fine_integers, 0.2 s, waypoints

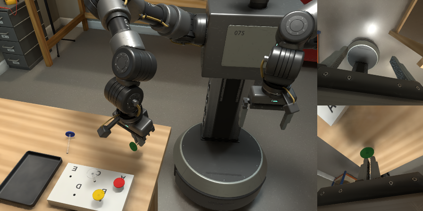R 510 -374 53, -16 12 -98, -56 -83 0, 5. L 457 -16 107, 0 0 -100, 0 -100 0, 110. Camera 1034 -267 654, -75 -7 -65, -9 100 0
50966,-37426,5270,-29304,8971,2948,494,45735,-1596,10714,-31407,1,15,11000

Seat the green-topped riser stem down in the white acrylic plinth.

51430,-37928,7686,-29271,7950,1135,0,45710,-1591,10731,-31411,0,7,11000
